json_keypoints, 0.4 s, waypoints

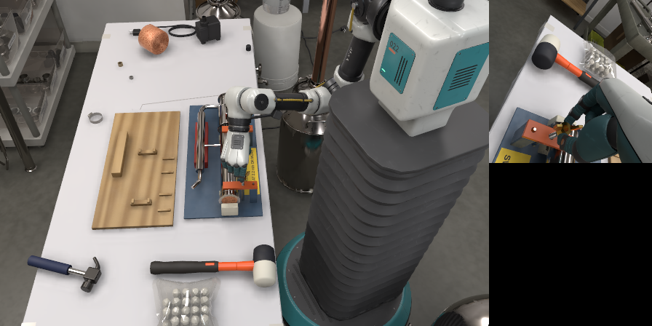R 365 -162 873, 0 4 -100, 51 86 3, 4, tips 15 33 124, 15 60 126, 7 45 62, -10 43 56, -22 41 51. Base. Camera 678 594 1870, -26 -60 -76, -92 39 0
{"arm": {"points": [364.2, -166.1, 993.4, 358.4, -172.1, 873.1, 370.6, -151.2, 873.9], "thumb": [15.3, 33.5, 124.1], "index": [15.5, 60.2, 125.6], "middle": [6.6, 45.3, 62.4], "ring": [-10.1, 42.5, 55.7], "little": [-21.9, 41.4, 51.0]}, "base": [0.0, 0.0, 0.000]}

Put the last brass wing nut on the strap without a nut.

{"arm": {"points": [364.1, -165.2, 989.2, 359.7, -171.1, 869.0, 369.8, -153.8, 869.5], "thumb": [16.1, 44.4, 120.5], "index": [17.8, 48.7, 121.9], "middle": [6.5, 45.3, 63.2], "ring": [-10.6, 42.0, 56.2], "little": [-21.2, 40.5, 51.8]}}
